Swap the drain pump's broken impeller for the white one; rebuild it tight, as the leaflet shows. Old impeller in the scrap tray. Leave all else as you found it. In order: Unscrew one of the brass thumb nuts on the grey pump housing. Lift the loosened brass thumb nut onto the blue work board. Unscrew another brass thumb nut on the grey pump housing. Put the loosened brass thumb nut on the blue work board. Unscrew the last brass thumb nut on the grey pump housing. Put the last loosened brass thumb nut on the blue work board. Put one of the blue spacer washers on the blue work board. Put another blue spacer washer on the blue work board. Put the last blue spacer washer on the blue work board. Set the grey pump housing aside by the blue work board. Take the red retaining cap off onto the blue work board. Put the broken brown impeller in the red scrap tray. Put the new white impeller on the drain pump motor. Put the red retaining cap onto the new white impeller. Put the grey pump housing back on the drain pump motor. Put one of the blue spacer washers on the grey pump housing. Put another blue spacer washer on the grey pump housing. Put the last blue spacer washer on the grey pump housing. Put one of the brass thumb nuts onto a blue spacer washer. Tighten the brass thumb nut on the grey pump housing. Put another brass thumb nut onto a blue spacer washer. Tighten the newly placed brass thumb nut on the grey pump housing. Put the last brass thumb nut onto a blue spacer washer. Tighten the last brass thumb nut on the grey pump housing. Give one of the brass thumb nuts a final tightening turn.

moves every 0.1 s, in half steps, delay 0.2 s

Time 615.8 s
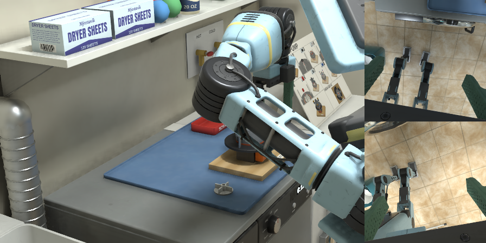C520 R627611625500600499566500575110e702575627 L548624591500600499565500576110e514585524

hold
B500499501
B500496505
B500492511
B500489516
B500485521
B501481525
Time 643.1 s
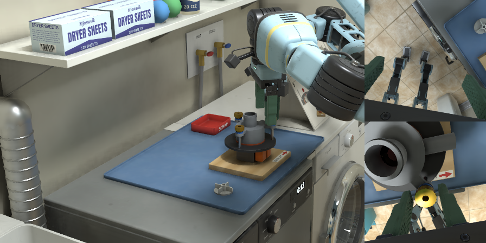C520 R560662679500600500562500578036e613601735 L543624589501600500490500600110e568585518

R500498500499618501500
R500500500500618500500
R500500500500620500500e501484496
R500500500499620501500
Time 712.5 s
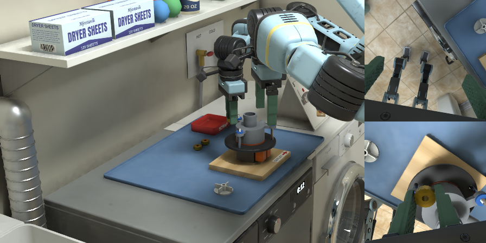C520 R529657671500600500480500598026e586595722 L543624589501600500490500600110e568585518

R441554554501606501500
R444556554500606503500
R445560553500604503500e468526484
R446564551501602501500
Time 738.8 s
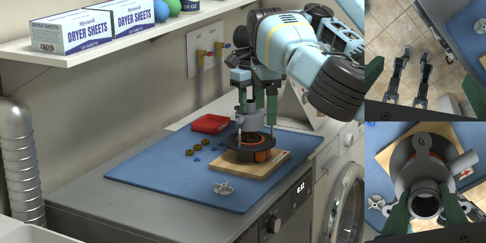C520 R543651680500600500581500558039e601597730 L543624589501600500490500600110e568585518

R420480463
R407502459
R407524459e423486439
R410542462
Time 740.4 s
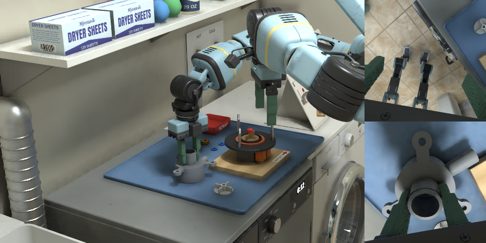C520 R497682660501600500581500558039e560600695 L543624589501600500490500600110e568585518

hold
R500502500500500500517
hold
hold
hold
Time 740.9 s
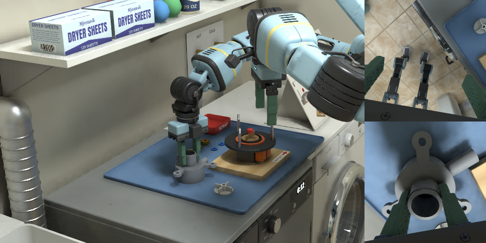C520 R497683660500600500581500558039e560600695 L543624589501600500490500600110e568585518

R501492501
R501476501
R501452501
R506426503500496500500
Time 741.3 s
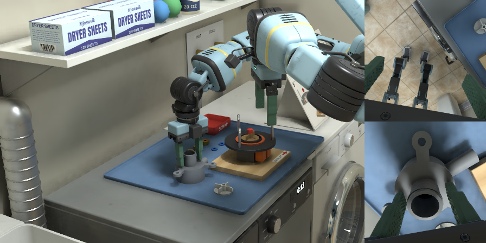C520 R498683660500600500581499558056e560600695 L543624589501600500490500600110e568585518

R520414508500492500500
R542414517500488500500
R562424528500488500476
R578438534500486500500e564480566
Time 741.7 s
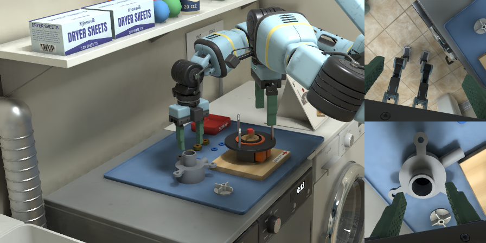C520 R499668661500600500579500561056e564593698 L543624589501600500490500600110e568585518

R588452538501484499500
R592466542501484499500
R595480542500486497500
R598494542500486497500
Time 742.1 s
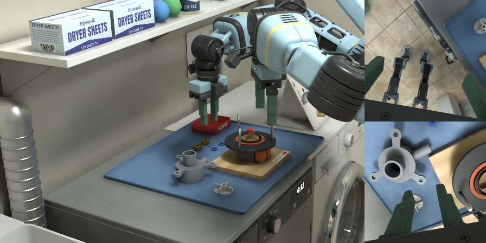C520 R513655667499600500573501568032e578587711 L543624589501600500490500600110e568585518

R590512541501486499500
R579532536501486499500
R559542525500486497500
R532542513499486499500
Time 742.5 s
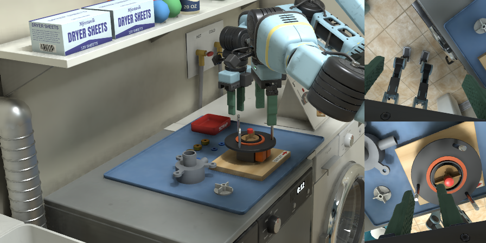C520 R535652677499600500564500576032e595593726 L543624589501600500490500600110e568585518

R511530505500490500500
R504514501
hold
hold
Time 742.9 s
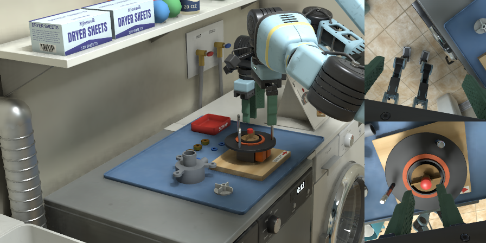C520 R544660680500600500557500582032e601601731 L543624589501600500490500600110e568585518

hold
R499512501
R500524500
R500534500e494512500
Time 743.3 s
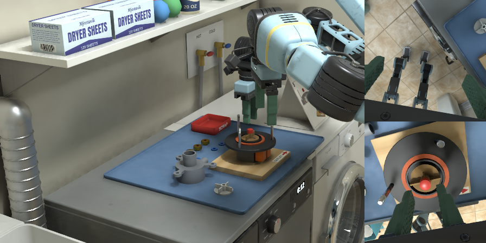C520 R544661680500600500557500582032e601601731 L543624589501600500490500600110e568585518

R500536500e494512500
R500530500e493512499
R500518500
hold
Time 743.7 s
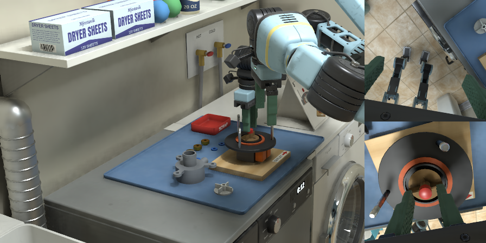C520 R544667680500600500557500582032e600603731 L543624589501600500490500600110e568585518

hold
R500500500500500500468
hold
hold
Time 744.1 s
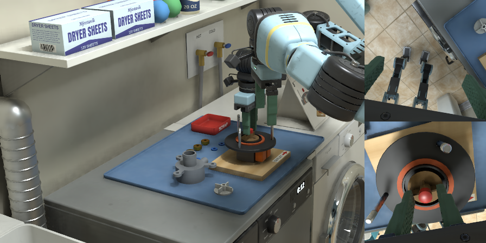C520 R544670680500600500557500582031e600604732 L543624589501600500490500600110e568585518

hold
hold
R500496500
R500492500
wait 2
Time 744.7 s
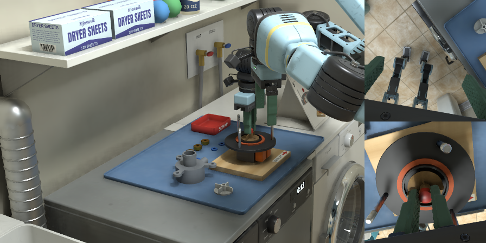C520 R544670680500600500557500582017e600604732 L543624589501600500490500600110e568585518

hold
hold
R499490501
R496476502
R485458508500498500500
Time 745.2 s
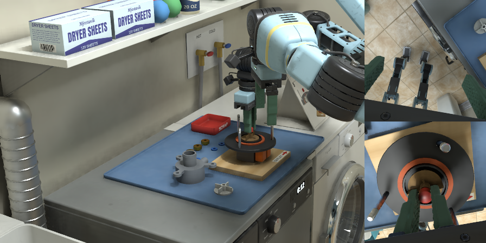C520 R544669680500600500557500582017e600603732 L543624589501600500490500600110e568585518

R474448516
R458452527501498499500
R446468534500498500500
R436500539500498500500
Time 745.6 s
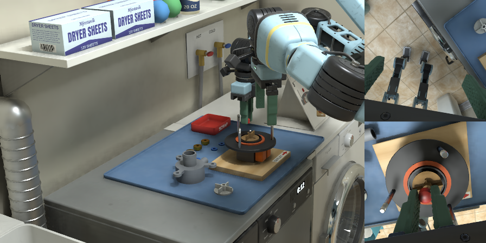C520 R541661682500600500556500583017e600601731 L543624589501600500490500600110e568585518

R431530542500498500500
R432556540500496500500
R439572536
R449584531e461526486
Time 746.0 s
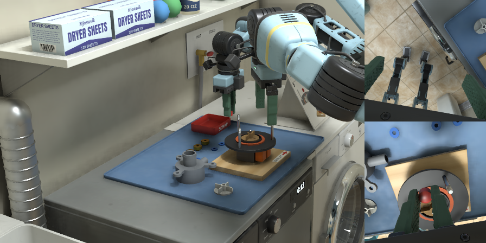C520 R527660690501600500555500584017e594597727 L543624589501600500490500600110e568585518

R457590528500498503500
R464594524
R471592517501498501500
R482578510501498501500
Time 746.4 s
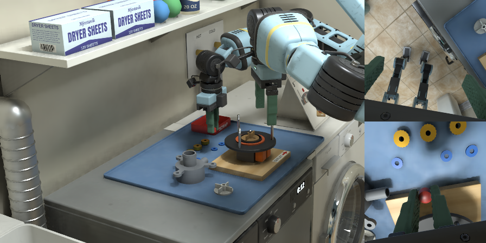C520 R516677698501600500553500585017e585601723 L543624589501600500490500600110e568585518

R492558503
R499536501
R500518500
R500506500
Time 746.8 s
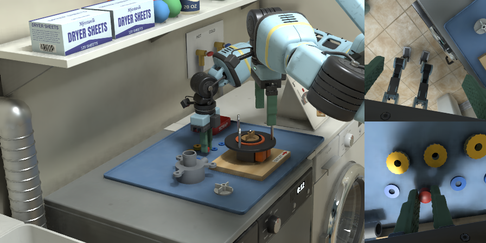C520 R511693700500600500552500585017e579606720 L543624589501600500490500600110e568585518

hold
hold
R501502499499498499515
hold
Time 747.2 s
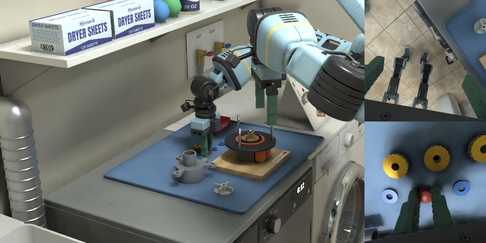C520 R511695700500600500552500585017e578607719 L543624589501600500490500600110e568585518

R500500500500500500500
hold
R500492500
R501476501
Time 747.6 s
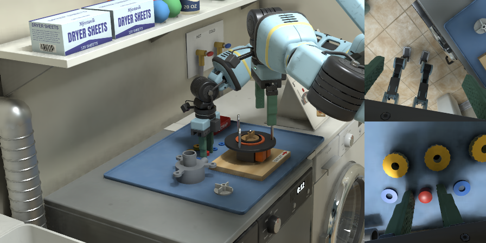C520 R511696700500600500552500586032e578607719 L543624589501600500490500600110e568585518

R506450497
R512424493500502500500
R522406488e535476519
R531400482500502500500
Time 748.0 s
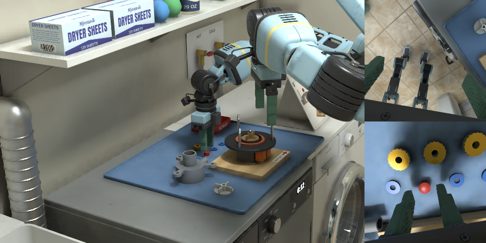C520 R512688700500600500552500586032e580605720 L543624589501600500490500600110e568585518

R537402478500502500534
R546406472501502499500
R561424464500504497500
R572444455
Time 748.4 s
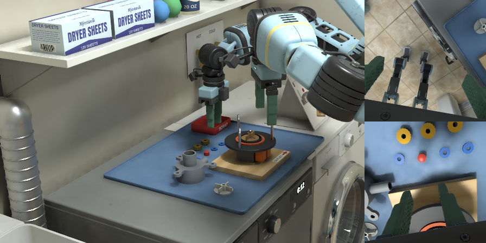C520 R518669696499600500553500585036e588599725 L543624589501600500490500600110e568585518

R579472451500502500500
R579504451501504499500
R568524460
R546526472499502499500
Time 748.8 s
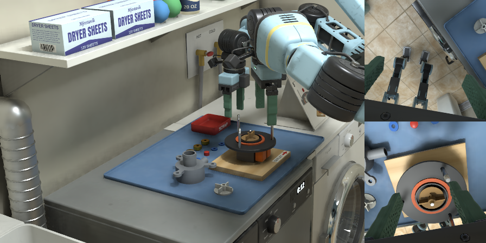C520 R535657686499600500555500584066e598597729 L543624589501600500490500600110e568585518

R526520484
hold
hold
hold
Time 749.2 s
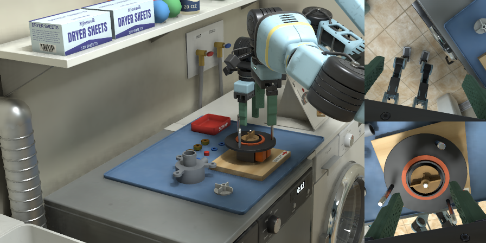C520 R544661680500600500556500583066e601601731 L543624589501600500490500600110e568585518

R500516500
R500532500
R500546500
R499550499e493514502
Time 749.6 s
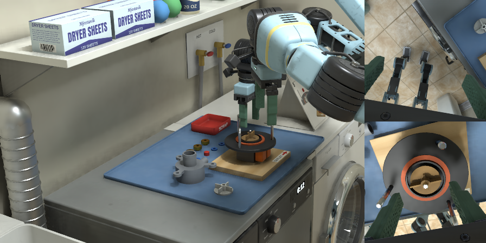C520 R544662680500600500556500583066e601601731 L543624589501600500490500600110e568585518

R500540500e490516499
R500524500
hold
hold
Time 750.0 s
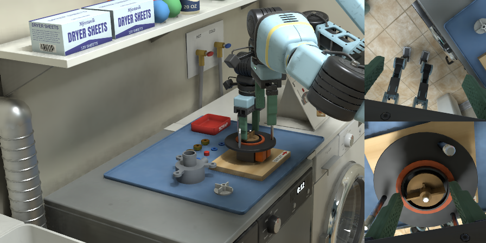C520 R544673680500600500556500583066e599604731 L543624589501600500490500600110e568585518

R500500500
R500500500500500500460
R500500500500500500460
R500500500500500500460
R500500500500500500490
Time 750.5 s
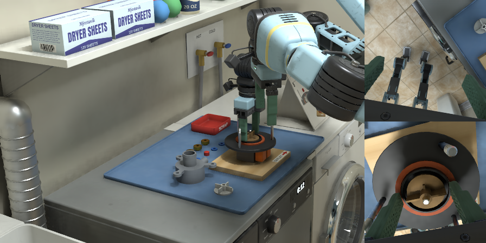C520 R544673680500600500556500583060e599604731 L543624589501600500490500600110e568585518

R500500500500500500490
R500500500500500500490
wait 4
R500488500
R500474500
R500466500
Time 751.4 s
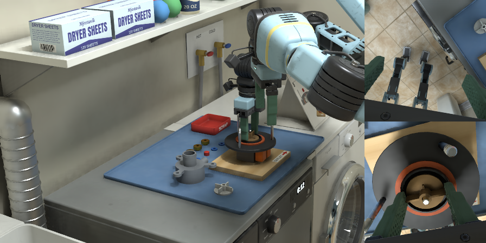C520 R544673680500600500556500583053e599604731 L543624589501600500490500600110e568585518

R500460500
R500450503501506499500
R497440509501514499500
R491440524500516500500
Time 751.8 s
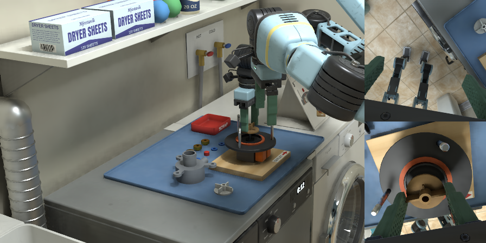C520 R544666680500600500556500583053e600603732 L543624589501600500490500600110e568585518

R486448544500516500500
R478472567500518500500
R472498583500518500500
R469522592500518500500
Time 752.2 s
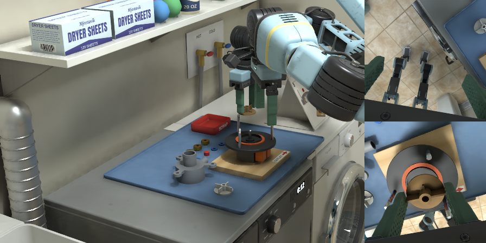C520 R542654686500600500565500576053e603601732 L543624589501600500490500600110e568585518

R468536593500520500500
R469542592503520500500
R469546589503520500500e502522504
R470548587501520501500
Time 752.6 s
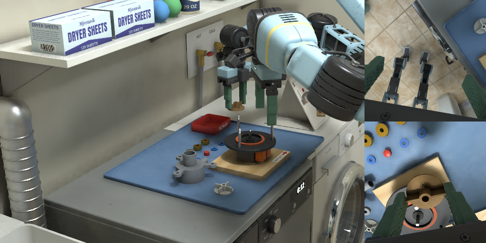C520 R535657705501600499575500566053e606606734 L543624589501600500490500600110e568585518

R470552587501520501500
R470550587501520501500
R469550586501520501500
R467548587501520501500
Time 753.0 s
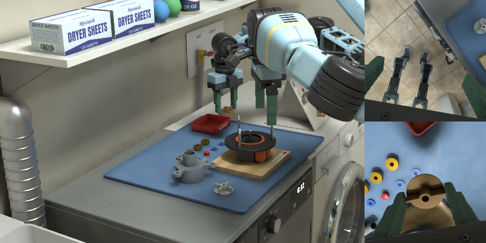C520 R528669726501600500585499552053e605609734 L543624589501600500490500600110e568585518

R467546587501518501500
R469538586501518501500
R470530582501518501500
R475518562501516501500
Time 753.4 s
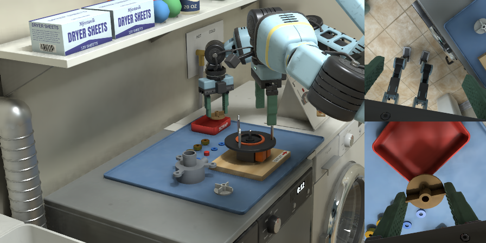C520 R522679746501600500592499539053e597608731 L543624589501600500490500600110e568585518

R482510540501514501500
R491502519
R496500504500502500500
hold
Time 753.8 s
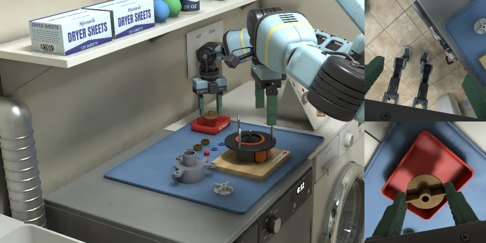C520 R518682758500600500596500528053e586610726 L543624589501600500490500600110e568585518

hold
R500516500
R501534501
R501546501
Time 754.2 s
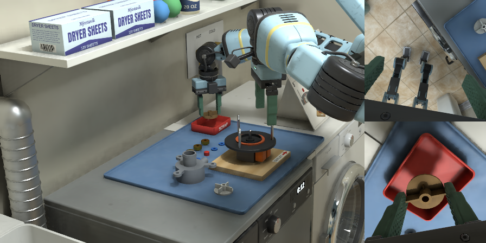C520 R518682758500600500596500528053e585610725 L543624589501600500490500600110e568585518

R500546500
R499532499
R499518499
hold
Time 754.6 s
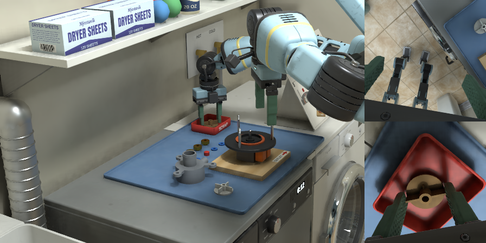C520 R518692758501600500596499528053e583614725 L543624589501600500490500600110e568585518

hold
hold
R500502500500502500513
hold
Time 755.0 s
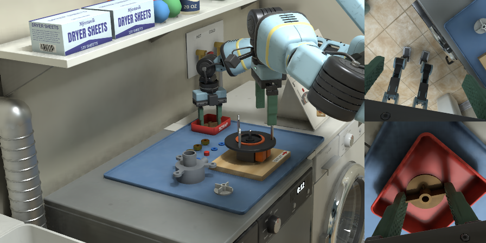C520 R518693758500600500596500528053e583615724 L543624589501600500490500600110e568585518

hold
hold
R500496500
R501482501
R500462500
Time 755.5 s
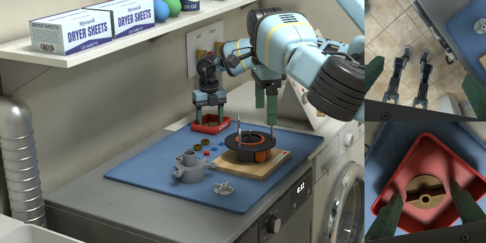C520 R518693758500600500596500527066e583615724 L543624589501600500490500600110e568585518

R500434492500504500500
R501412482500510500500e526462510
R503410456500514500500e536460514
R505422431500514500503e537466516
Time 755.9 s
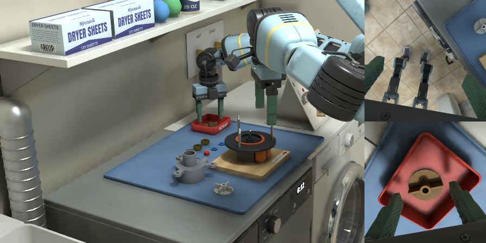C520 R518687758500600500596500527066e585611725 L543624589501600500490500600110e568585518

R503442409500516500500e530472512
R502462398499516499500e521480506
R501476391499516499500
R503490388499518499500
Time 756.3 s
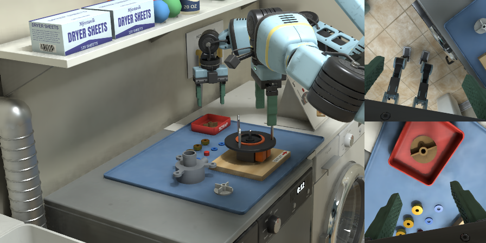C520 R518669746500600500599500517069e593603728 L543624589501600500490500600110e568585518

R502498387499518499500
R502504387499518499500
R502510387500520500500
R503514388500520500500e472486480
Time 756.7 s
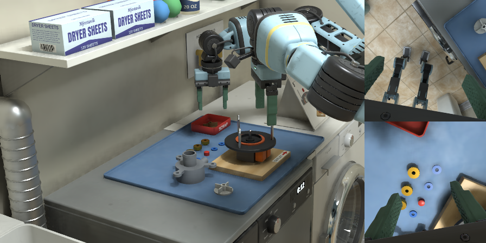C520 R518665719500600500600500502069e594599728 L543624589501600500490500600110e568585518

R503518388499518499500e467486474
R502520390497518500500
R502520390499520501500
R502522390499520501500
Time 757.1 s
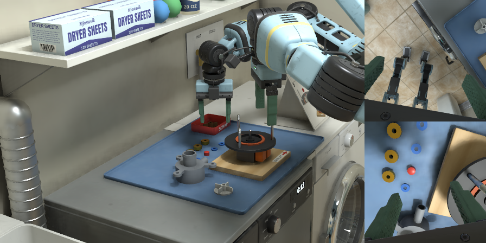C520 R519668695501600501599500488069e588595723 L543624589501600500490500600110e568585518

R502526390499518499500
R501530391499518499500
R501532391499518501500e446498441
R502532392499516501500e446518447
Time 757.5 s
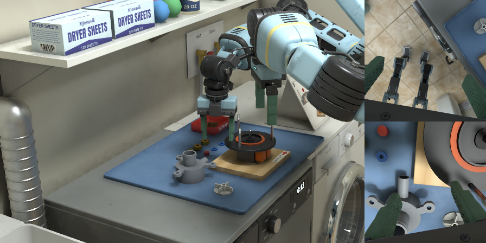C520 R519672670500600501596500474069e577589712 L543624589501600500490500600110e568585518

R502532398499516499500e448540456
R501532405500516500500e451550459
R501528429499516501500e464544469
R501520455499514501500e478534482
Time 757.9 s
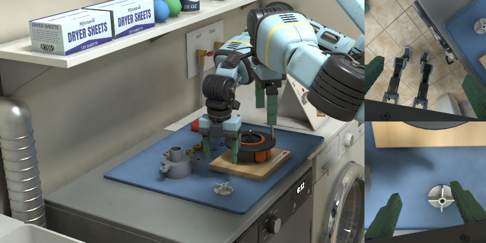C520 R520679647501600500592499461069e565593700 L543624589501600500490500600110e568585518

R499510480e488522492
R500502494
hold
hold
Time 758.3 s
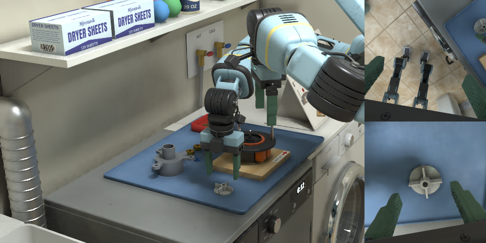C520 R520684636500600501588500453069e559600695 L543624589501600500490500600110e568585518

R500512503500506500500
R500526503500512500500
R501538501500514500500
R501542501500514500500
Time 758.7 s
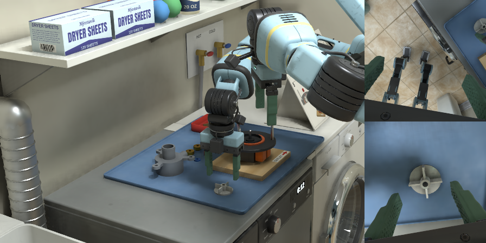C520 R520685636500600500587500451069e559600695 L543624589501600500490500600110e568585518

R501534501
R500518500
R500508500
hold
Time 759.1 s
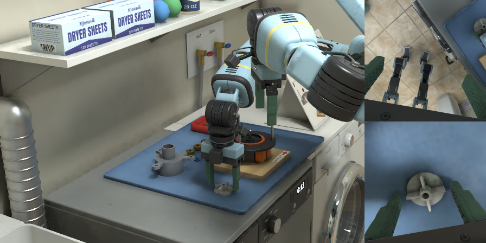C520 R520693636500600500583500444069e558604694 L543624589501600500490500600110e568585518

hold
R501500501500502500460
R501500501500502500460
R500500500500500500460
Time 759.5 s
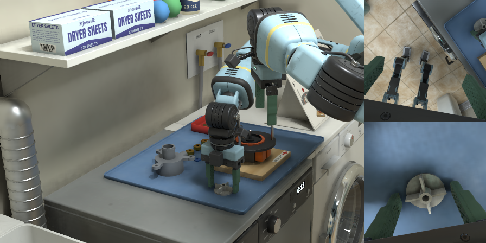C520 R520694636500600500583500444069e558604693 L543624589501600500490500600110e568585518

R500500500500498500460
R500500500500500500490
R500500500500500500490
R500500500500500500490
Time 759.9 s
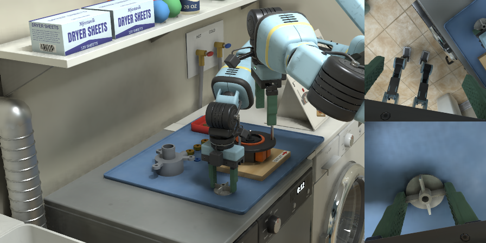C520 R520694636500600500582500443053e558604693 L543624589501600500490500600110e568585518

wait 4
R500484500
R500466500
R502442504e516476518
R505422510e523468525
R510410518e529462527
